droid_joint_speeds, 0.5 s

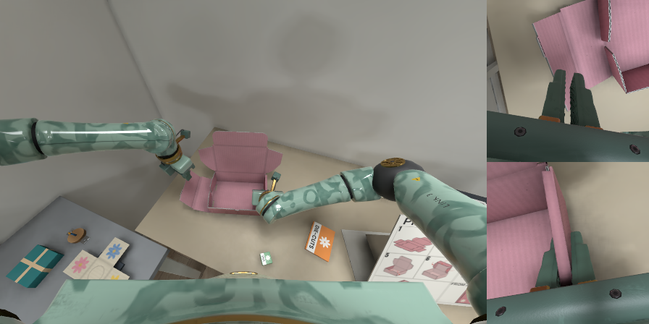R joints 67 21 -117 102 39 -89 141, 437 -88 28, 64 -4 -77, -6 -100 0, 9. L joints 90 46 -109 107 99 -76 51, 442 208 143, 7 -7 -100, -56 -83 2, 8. Torso joints 403. Base. Head 0 52. Camera 119 0 634, 62 0 -78, 1 -100 0

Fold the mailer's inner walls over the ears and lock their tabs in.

[0.00, 0.00, 0.00, 0.00, 0.00, 0.00, 0.00, 0.94, -0.17, 0.07, -0.03, -0.18, -0.27, 0.27, 0.71, 1.00, 0.000, 0.000, 0.000, 0.000, 0.00, 0.00]
